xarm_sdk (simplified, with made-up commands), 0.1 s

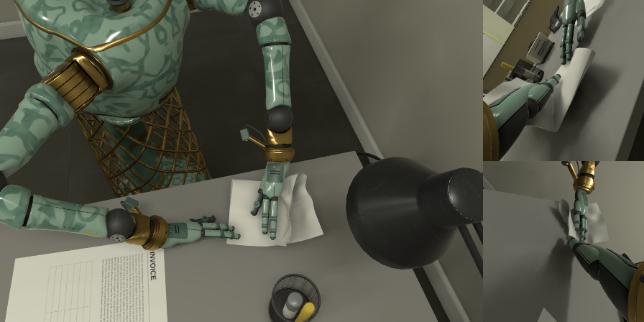R 371 -241 725, 20 4 -98, 72 68 17, 25, tips 46 87 63, 22 121 81, 4 129 86. L 461 -72 735, 15 -1 -99, -41 91 -7, 25, tips 47 -87 62, 22 -121 81, 5 -129 85. Camera 602 -443 1505, -29 47 -84, 85 53 0
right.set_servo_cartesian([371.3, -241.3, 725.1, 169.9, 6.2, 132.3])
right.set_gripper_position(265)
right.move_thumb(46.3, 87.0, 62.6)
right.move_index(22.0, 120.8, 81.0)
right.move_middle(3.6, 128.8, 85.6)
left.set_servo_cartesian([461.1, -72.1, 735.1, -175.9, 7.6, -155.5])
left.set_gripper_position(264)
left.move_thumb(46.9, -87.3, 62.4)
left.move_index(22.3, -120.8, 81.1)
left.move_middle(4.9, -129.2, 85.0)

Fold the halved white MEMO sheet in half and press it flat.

right.set_servo_cartesian([369.8, -244.0, 721.3, 171.8, 6.0, 132.3])
right.set_gripper_position(113)
right.move_thumb(46.4, 87.0, 62.6)
right.move_index(22.0, 120.6, 81.2)
right.move_middle(5.0, 116.9, 96.5)
left.set_servo_cartesian([473.2, -65.4, 733.6, -175.9, 7.6, -155.4])
left.set_gripper_position(259)
left.move_thumb(46.7, -87.2, 62.8)
left.move_index(22.4, -120.0, 82.1)
left.move_middle(3.7, -128.6, 85.7)
